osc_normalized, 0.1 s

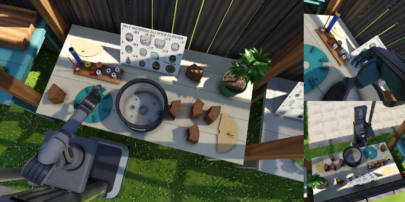R 399 -74 315, -2 0 -100, 98 22 -2, 36, tips 13 17 104, 18 64 105, 3 66 105. Base. Camera 128 -434 1395, 27 7 -96, 23 -97 0

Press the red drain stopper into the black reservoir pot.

[0.073, 0.094, -0.085, 0.011, 0.016, 0.055, 0.01, 0.000, 0.000, 0.000, 0.000, 0.000, 0.000, 0.000, 0.000, 0.000, 0.000, 0.000, 0.000]
